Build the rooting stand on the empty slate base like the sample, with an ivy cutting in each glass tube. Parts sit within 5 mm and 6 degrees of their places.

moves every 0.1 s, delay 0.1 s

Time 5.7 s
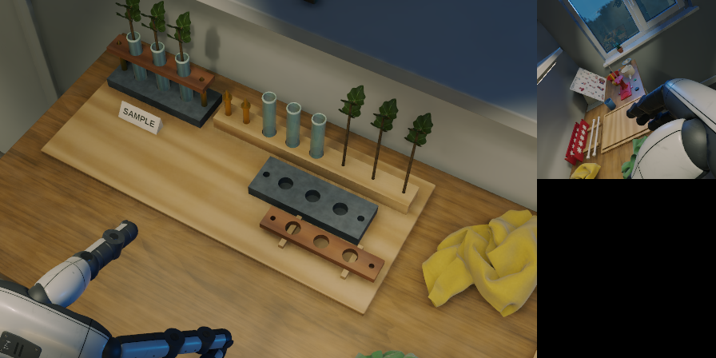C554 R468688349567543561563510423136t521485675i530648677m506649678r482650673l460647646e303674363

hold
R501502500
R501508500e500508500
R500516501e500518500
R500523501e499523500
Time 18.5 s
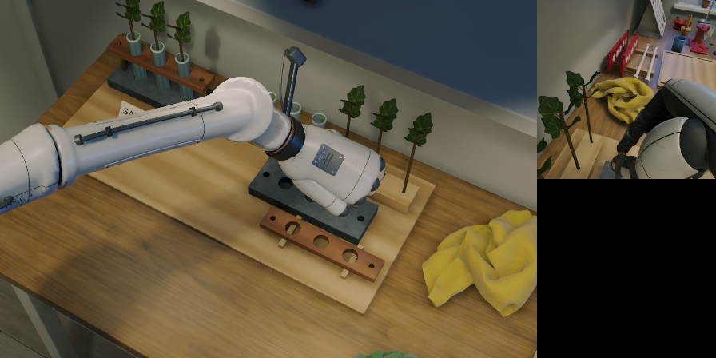C554 R534763437524589540585501447000t522555676i523579678m509563589r486560580l469559572e403684371

R504509495
R501504498
hold
hold
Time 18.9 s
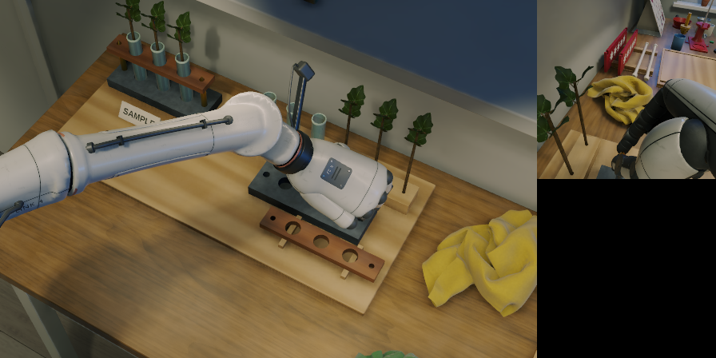C554 R535766436524588540585501447000t522555676i523579678m509563589r486560580l469559572e404685371

hold
hold
hold
R498498500
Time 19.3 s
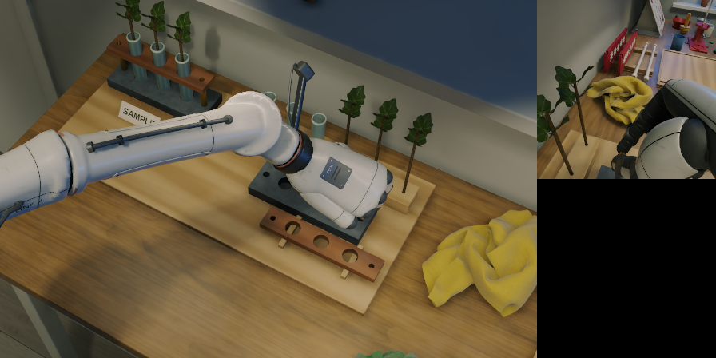C554 R535766436524588540585501447000t522555676i523579678m509563589r486560580l469559572e404685371

hold
hold
hold
R499500499
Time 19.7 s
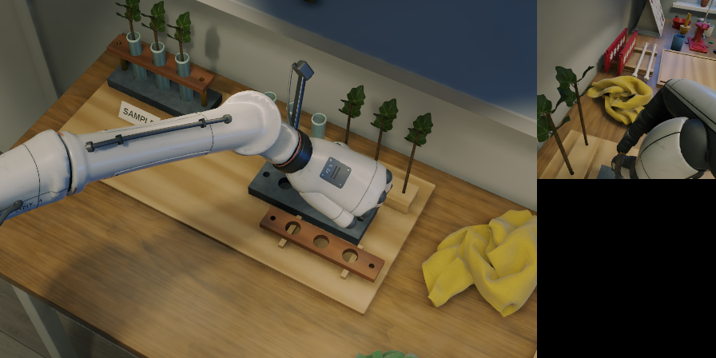C554 R535766436524588540585501447000t522555676i523579678m509563589r486560580l469559572e404685371

R498501499499500499500
R498503499t503511496m500501500r499501499
R498503500499500499500
R499504500
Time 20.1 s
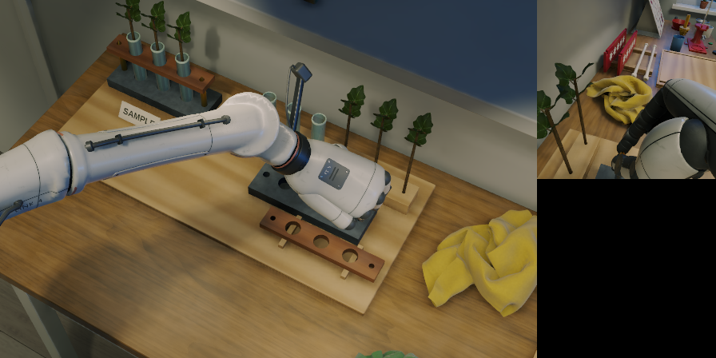C554 R535767436525589539585499447000t522555676i523579678m509564589r486560579l469559572e404685371

R499503500
R499503499
hold
hold
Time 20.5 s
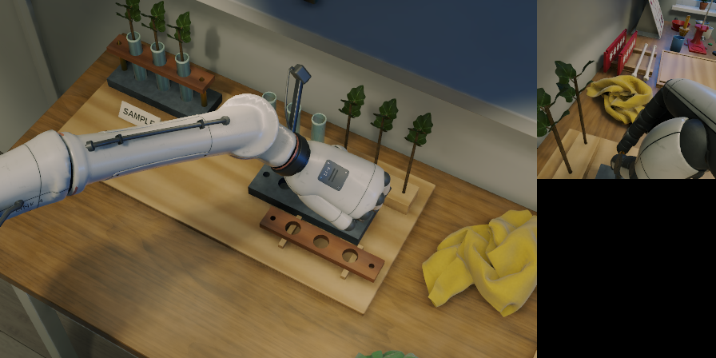C554 R535768436526589539585499447000t523556676i523579678m509564589r485560579l469559572e404685371

hold
R499500500
R499498500
R499497500
hold
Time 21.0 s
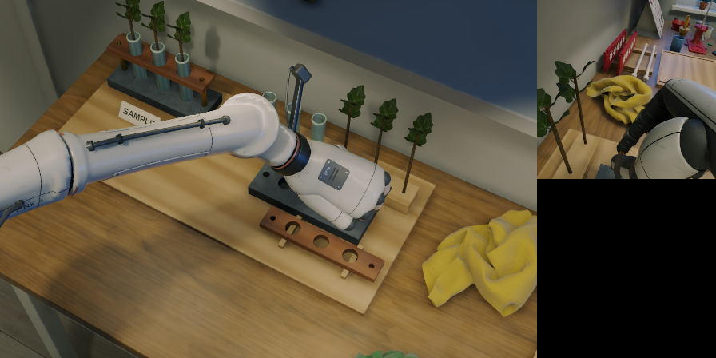C554 R535768436525589538585499447000t523555676i523579678m509564589r485560579l469559572e404685371

R499497500
R499497499
hold
hold
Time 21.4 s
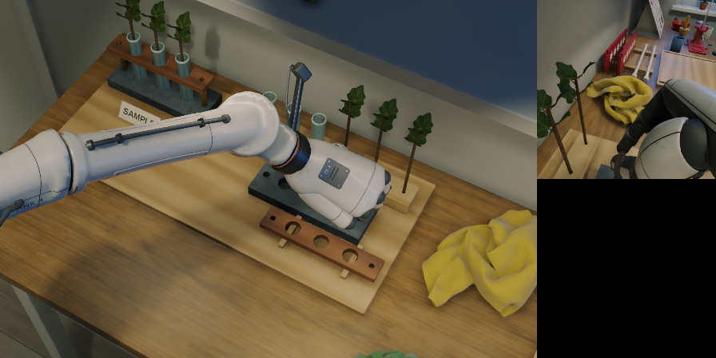C554 R535767436525589538585499447000t523555676i523579678m509564589r485560579l469559572e404685371

R498498500499500499500
R498498500499500498500
R498498500498500497500t500511497r500501500
R498498499498500497500
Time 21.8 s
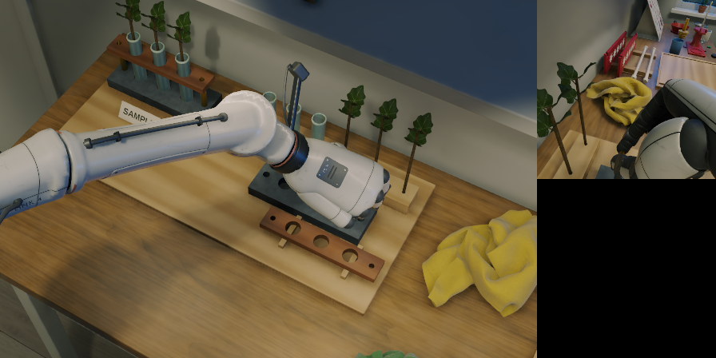C554 R535767436528589536585495447000t522555676i523579678m509564589r486561579l469559572e403685372

R498498499498500497500
hold
hold
hold
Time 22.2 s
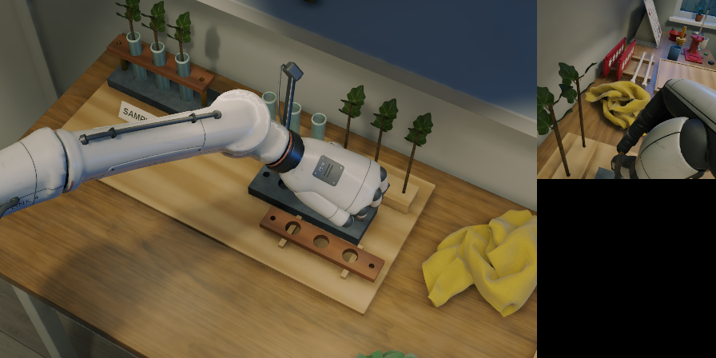C554 R535767436530589535585493447000t522555676i523579678m509564589r486561580l469559572e403684372

R499499500
R498499501
R498500501
R499501500
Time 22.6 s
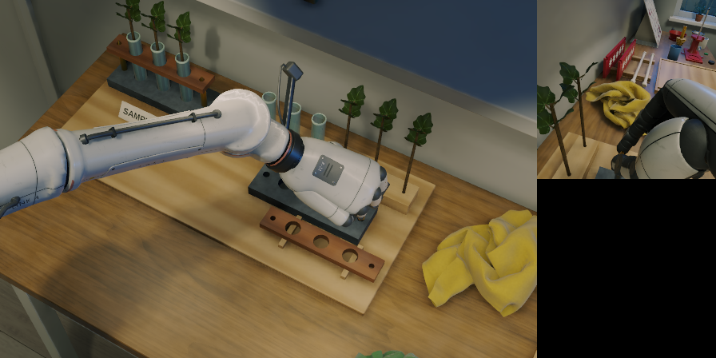C554 R534767437530589535584493447000t522555676i523579678m509564589r486561580l469559572e403685372

R499502499
R499502499
R499502499
hold
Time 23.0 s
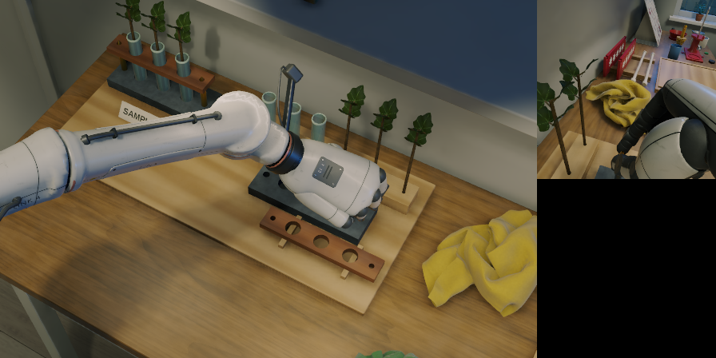C554 R535769437530589535585493447000t522555676i523579678m509564589r486561580l469559572e403685372

R499500500
hold
hold
hold
R499501499
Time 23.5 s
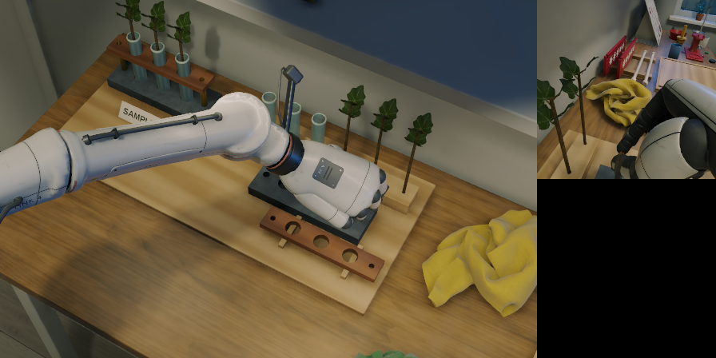C554 R535769437530589535585493447000t522555676i523579678m509564589r486561580l469559572e403685372

R499504499
R498506499
R498505499t501508497i501492497
Rt500503499i500497499
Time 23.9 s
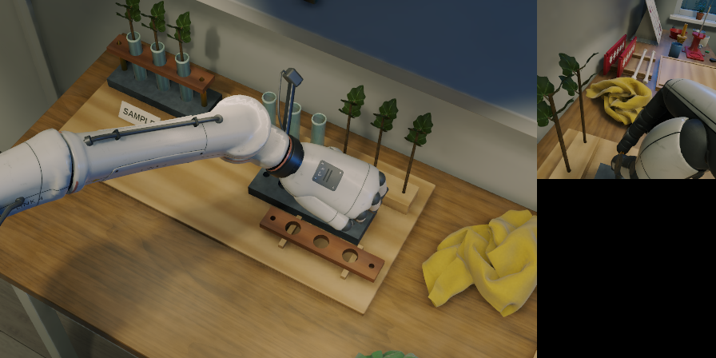C554 R534771437530589535585493447000t522555676i523579678m509564589r486561580l469559572e404685373

Rt500499500i500501500
Rt500499500i500501500
Rt500498500i500502500
Rt500498500i500502500
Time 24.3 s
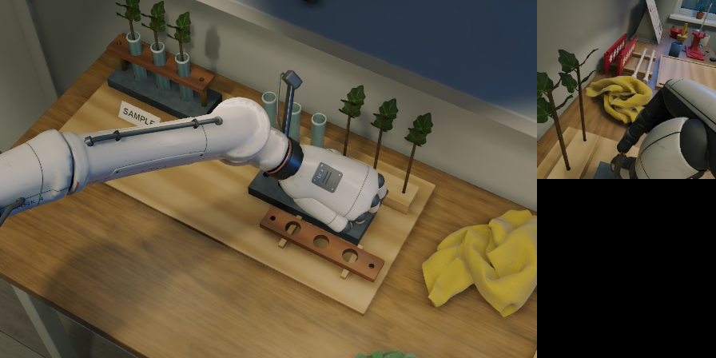C554 R534772437530589535585493447000t522553676i523581678m509564589r486561580l469559572e404685373

Rt500497500i499503500
Rt500497500m500499502r500499501l500499501
Rt500497500m500497505r500496504l501498505
Ri500501500m500496508r500497509l500498504
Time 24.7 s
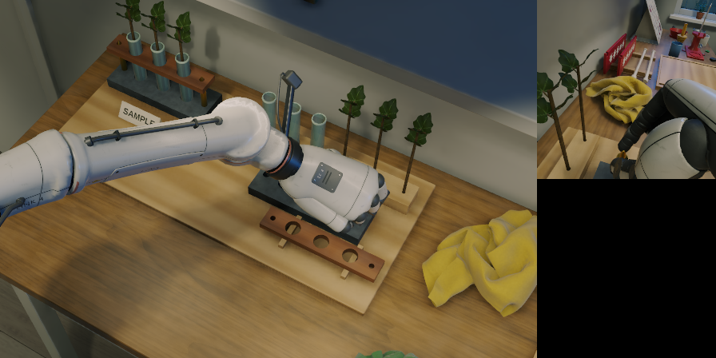C554 R534772437530589535585493447002t522550676i522584678m510562593r486558582l469557575e404685373

Rm499499509r500500507l501498508
Rt500499500r500500504l501499505
R498496498t500498500i500501500m500500505r500500503l501500504
R497492497m500500503r500500503l501500502
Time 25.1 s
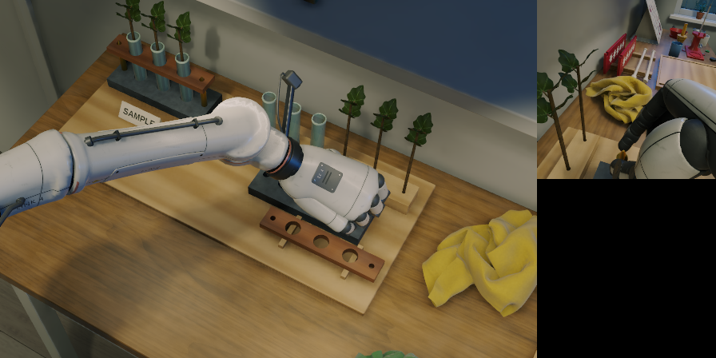C554 R534771437530589535585493447003t522549676i523585678m509561600r486558589l469556581e404685372

R493487497m500500503r500500503l500500503
R488483498m500500503r500500503
R481484504501501499500m500501503
R472488513502503498500r500499502
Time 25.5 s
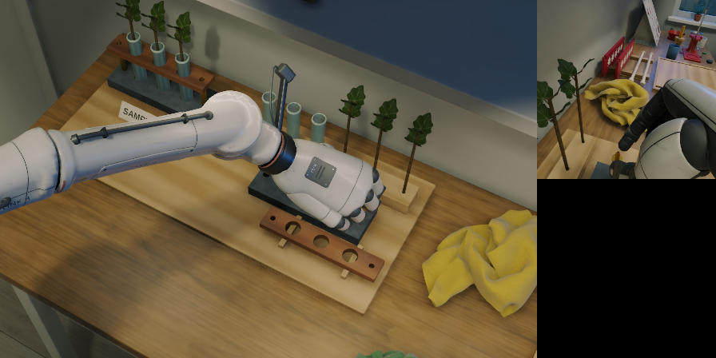C554 R530765437531588536584492446004t522548676i523586678m509561604r486558592l469556584e399682370

R465494522504505497500l501499501
R461498528507507496500
R459502532509509495500
R459505533510510495500
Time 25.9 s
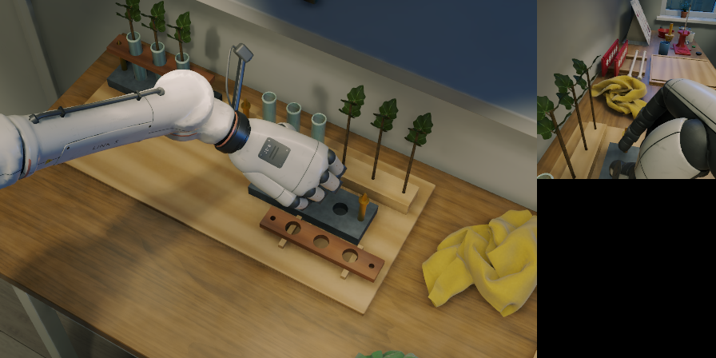C554 R514764448540582540577493437005t522548676i522586678m509562605r486557594l470555585e391680372

R459507534510511494500
R460507535510511494500
R461508535509509495500
R461509536508508496500
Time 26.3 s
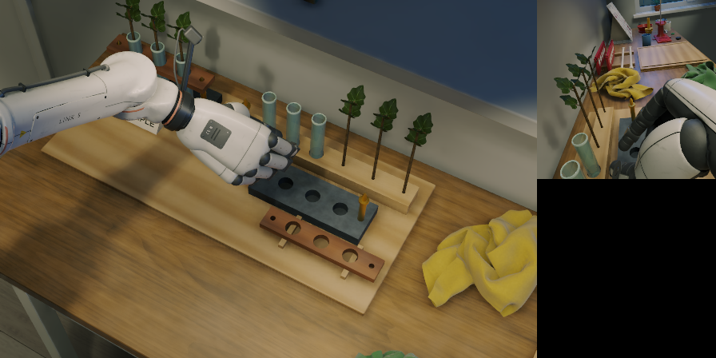C554 R497766464554572544566496425005t522548676i522586678m509562605r486557594l470555585e386681379

R463509535506506497500
R465509534504503498500
R470508530
R475507525
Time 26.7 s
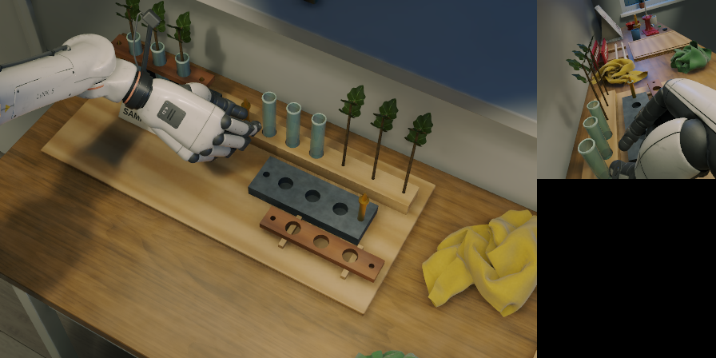C554 R482770478560567544561499421005t522548676i522586678m509562605r486557594l470555585e384685389

R483505518
R489504512
R495502506
R498501502
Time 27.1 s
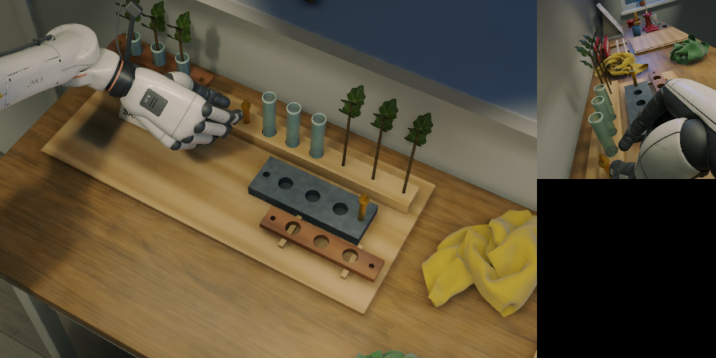C554 R477772485559567545561499421005t522547676i522586678m509562605r486557594l470555585e383687393

hold
hold
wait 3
R501500498
hold
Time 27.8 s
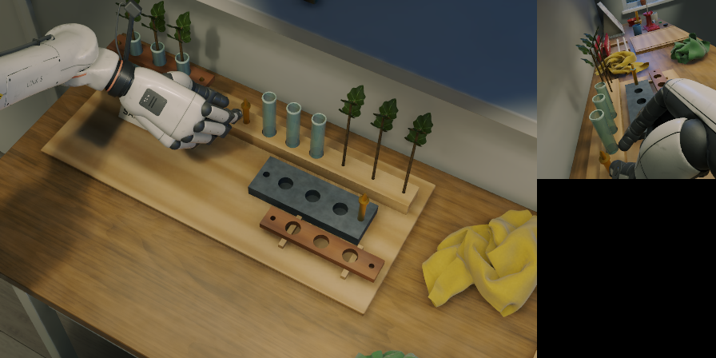C554 R477772485559567545561499421005t522547676i523586678m509562605r486557594l470555585e383687393

hold
hold
R502501501
R504504504
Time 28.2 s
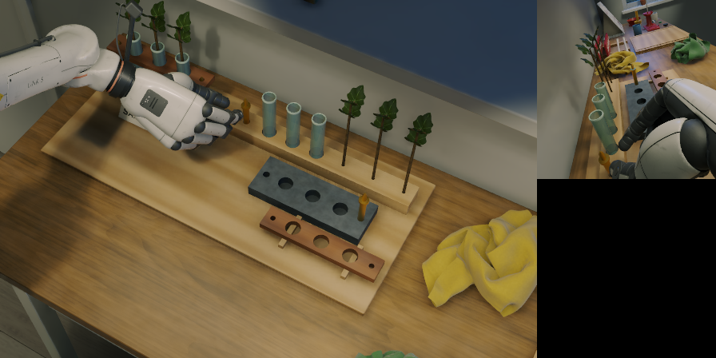C554 R477773485559567545561499421005t522547676i522586678m509562605r486557594l470555585e383688393

R508508507501500501500
R510510509
R510511508501500500500
R509509506
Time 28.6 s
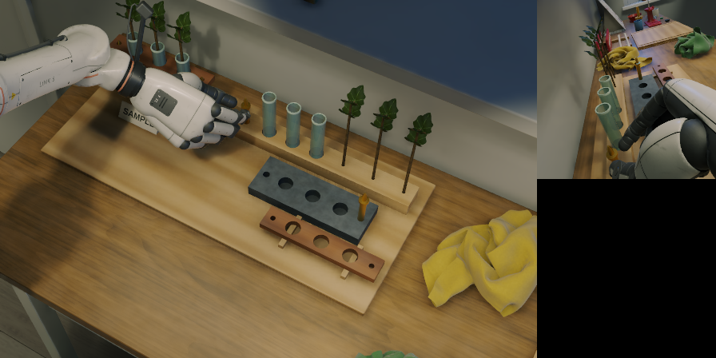C554 R482778489559567545561500421005t522547676i522586678m509562605r486557594l470555585e386692398

R507506504
R504504502t500501501i500497500
R502501501t500503500i500495500
R501500500t500504500i500495500
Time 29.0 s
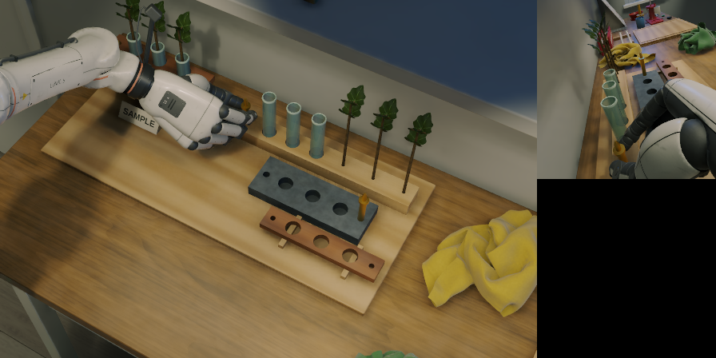C554 R484779490559567546561500421003t522548677i523583678m509562605r486557594l470555585e387694400

Rt500505500i501494500
Ri500499500
Rt500501500i501496499
Rt500506498i501492497m500500497r500500498l500501498
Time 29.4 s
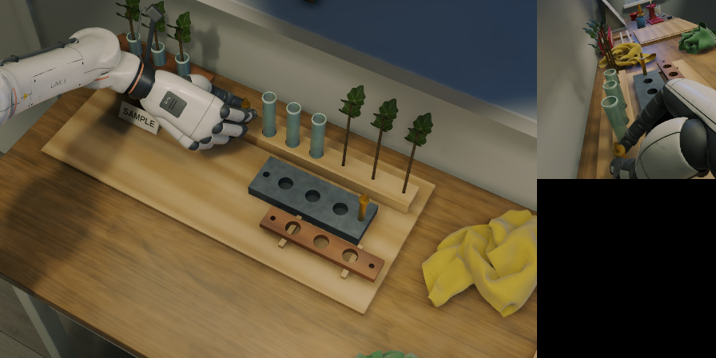C554 R484780490559567546561500421000t522551677i523581679m509562605r486557594l470555585e387694400

R500499500t501510496i502487495m500499495r500500496l501500496
R500495500t501512496r500500496l501501496
R499490499t501513496i502488496m500500495r500500496l501501496
R499482499m500500495r500500496l501501496
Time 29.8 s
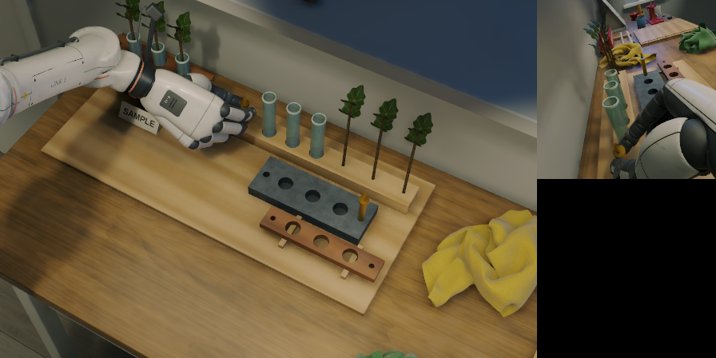C554 R484777491559567546561500421000t521551676i523579678m509562599r486557589l470556580e387693399

R499478499r500501496
R499475496m500500496r500501496l500501497
R498476490500502500500m500500496r500501496l500501497
R499480480501505500500
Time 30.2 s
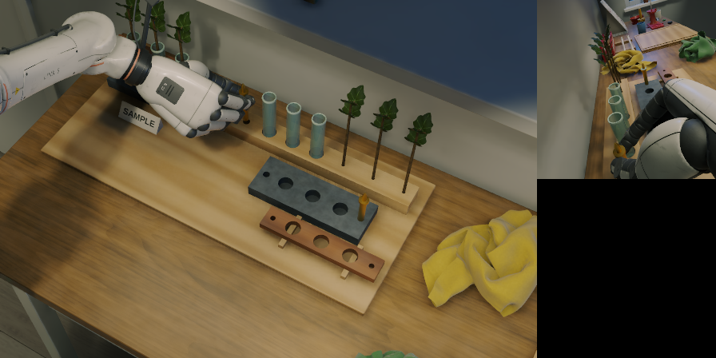C554 R483768489559567545560500420000t521552676i523579678m509562595r486558584l470557576e385690396

R500486471501508500500m500500496r499501496l500501497
R504493464501512500500
R508500460501515500500t502512496m500501497r499502498l500501498
R512507463501515500500
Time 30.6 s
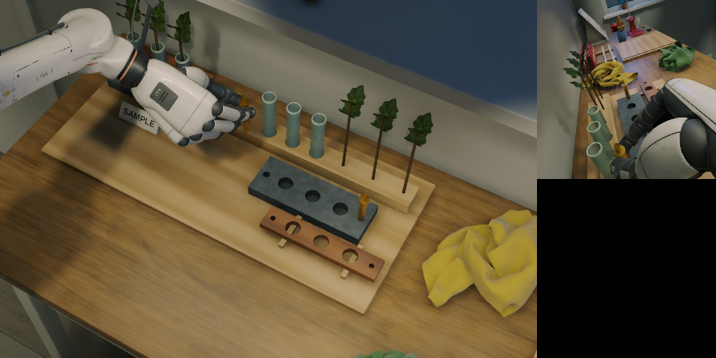C554 R485765474565566536547502412000t521552676i523579678m509562591r486559581l469559573e385687391

R515511467501514500500m500502498r500502499l500501499
R514513475500511500500
R512513482500507500500
R508510489500504500500
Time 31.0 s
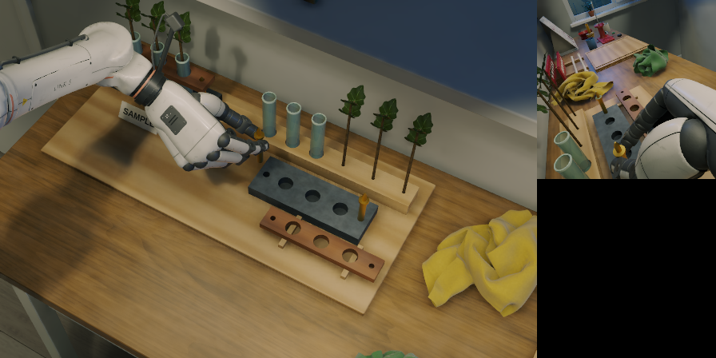C554 R492770462570566526532503405000t522552676i523579678m509564589r486560580l469560572e388688392

R505508494500502500500
R501504498
hold
hold
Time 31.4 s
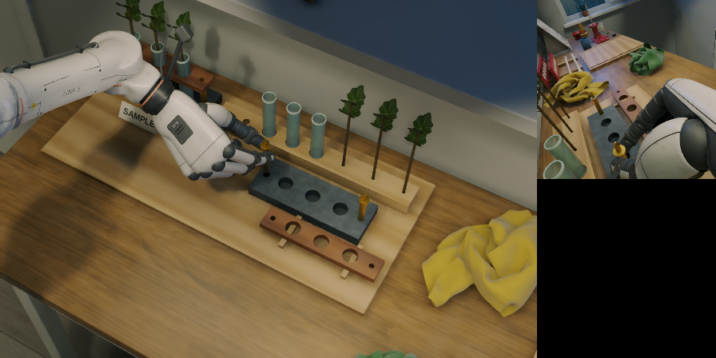C554 R493773461571566525531503405000t522552676i523579678m509564589r486560580l469560572e390689393

hold
R501501498
R501503498500500501500
R501503498
R500503499
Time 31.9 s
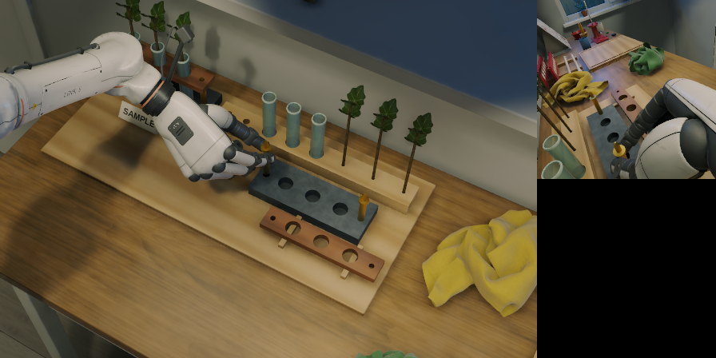C554 R493774461570567525531503405000t522552676i523579678m509564589r486560580l469560572e390689393

R499504499
R499503499
hold
R500500499
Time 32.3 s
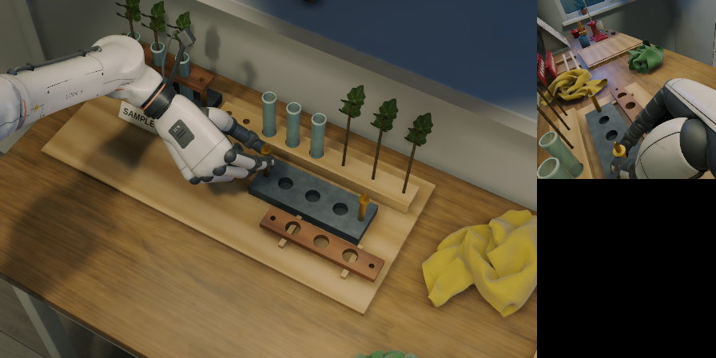C554 R493776461570567525531503405000t522552676i523579678m509564589r486560580l469560572e390690393

hold
hold
R499502499
R499505499
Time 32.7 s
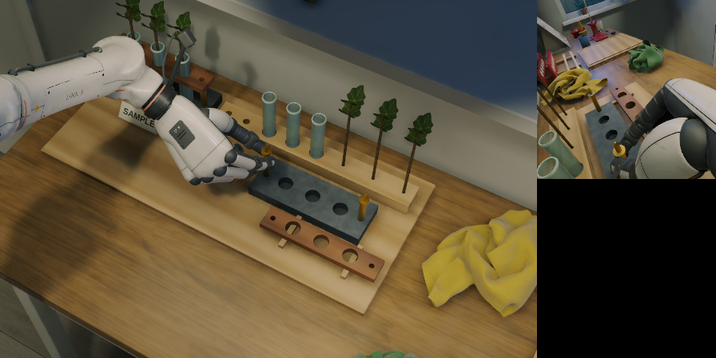C554 R493776460570567525531503405000t522552676i523579678m509564589r486560580l469560572e390690393

R499506499
R500506499t502509497i501491497r500501499
Rt501503499i501497499
R500499499t500499500i500501500r500499500
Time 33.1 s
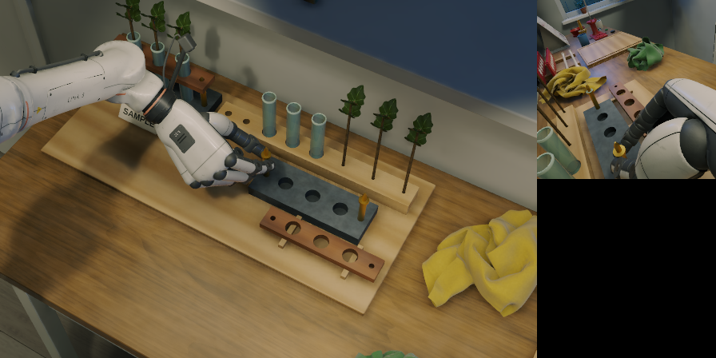C554 R493779460570567525531503405000t522551676i523579678m509564589r486561579l469560572e391691394

Ri500502500r500499500
Rt500498500
Rt500498500i500502500
Rt500497500i500503500
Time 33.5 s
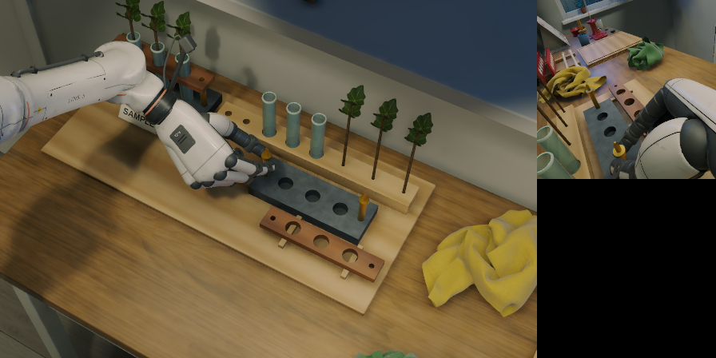C554 R493779460570567525531503405002t522549676i523581678m509564589r486560580l469560572e391691394

R498499499i499503500
R495497498t500493500i499509500m500500503r500500505l500499502
R491494496t500488500i499513500m500498510r500499505l501497507
R486491493499497500500t500483500i499517500m500499507r500498510l501498505
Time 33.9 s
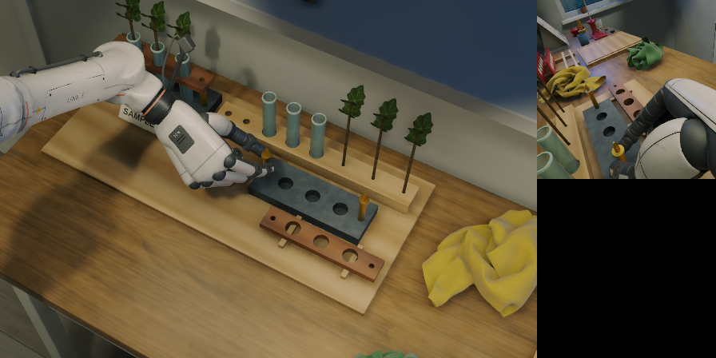C554 R491778460570567525531503405014t522542676i522590678m510564593r486559583l469558575e390690393

R484488491497493500500t500488500i499513500m499498510l501498507
R486483489495489500500m499499507r500499507l501499506
R489481489493487500500m499499507r500500503
R492481489493486500500r500500503
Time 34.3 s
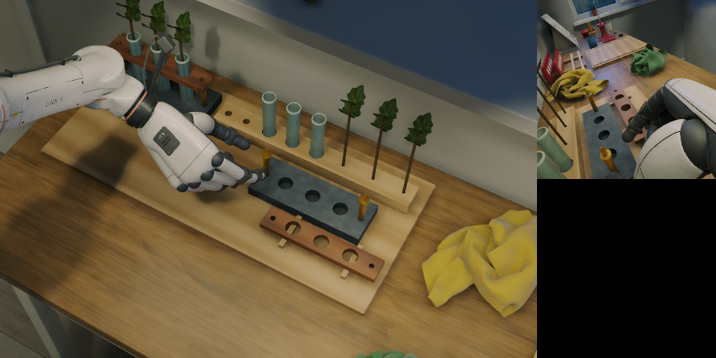C554 R486772457567568530543498410031t521530676i521603678m509561602r486557592l470556582e384682383

R495482489492485500500l500500502
R498482488492484500500m500501501
R499484489493484500500
R500484490493485499500
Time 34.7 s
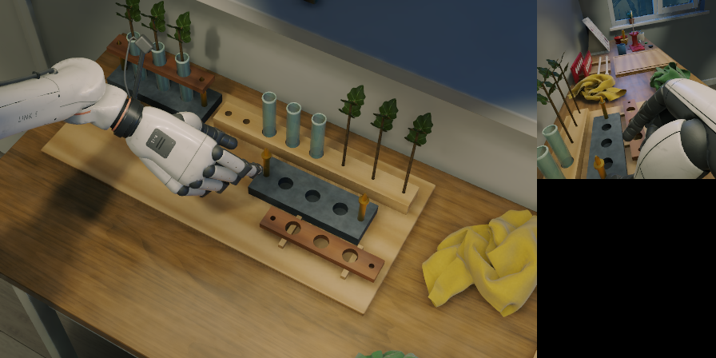C554 R484765453559572537563488423032t521530676i521604678m509562605r486558594l470556585e378676370

R501485491492485499500m500500501
R503486491492484500500
R503486491492484500500
R504486491493485499500
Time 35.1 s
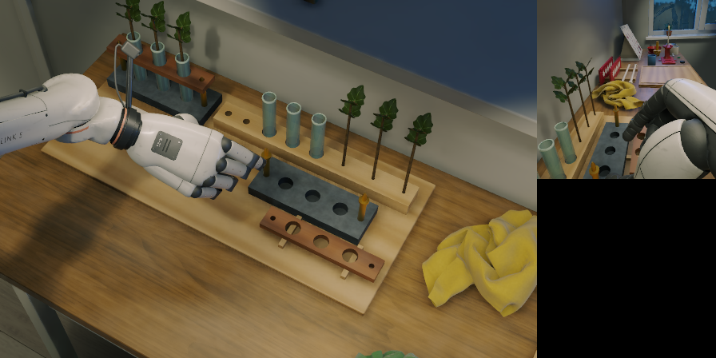C554 R484759449549577541579479443031t521530676i521604678m509561605r486558594l470556585e373673359

R505486491493485499500
R506487491493485499500
R506488491492484500500
R506489492492484500500
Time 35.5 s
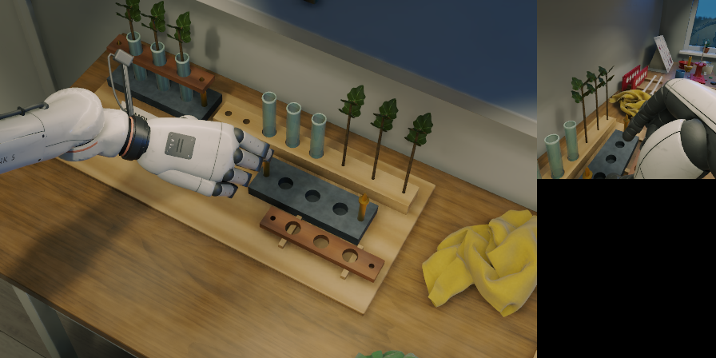C554 R486754446540581542590473466031t521530676i521604678m509561605r486558594l470556585e369672351

R507489492493485499500
R507490491493485499500
R508491491493485500500
R508492493494487500500
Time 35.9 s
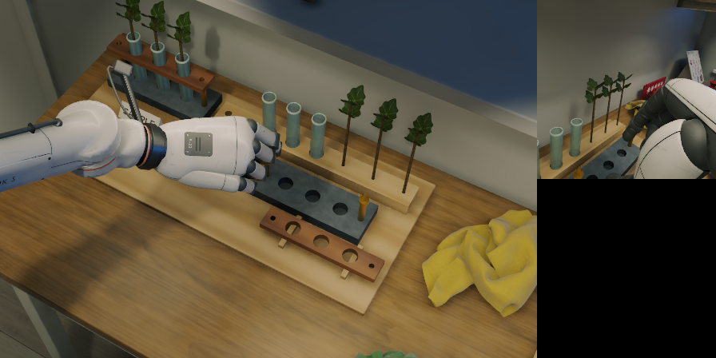C554 R489750442530586541595470492031t521530676i521604678m509561605r486558594l470556585e366672347

R506493494495489500500
R505494494495490499500
R506495494496491499500
R506496496496492500500
